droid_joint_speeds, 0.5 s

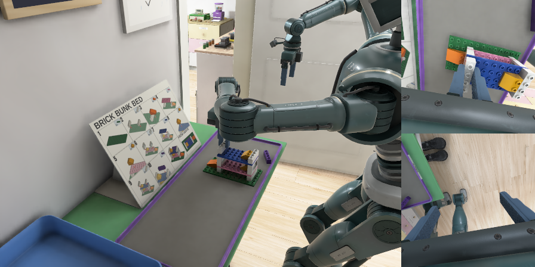R joints -29 129 30 119 118 -70 44, 380 -276 229, 0 0 -100, 0 -100 0, 110. L joints 88 39 -95 101 -93 84 -24, 461 152 111, 0 0 -100, -100 -5 0, 14. Torso joints 387. Base. Camera 54 998 675, 45 -75 -49, -86 -51 -1

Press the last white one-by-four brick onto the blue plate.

[0.00, 0.00, 0.00, 0.00, 0.00, 0.00, 0.00, 0.00, -0.02, 0.00, -0.01, 0.00, -0.02, -0.02, 0.00, 0.93, 0.000, 0.000, 0.000, 0.000]
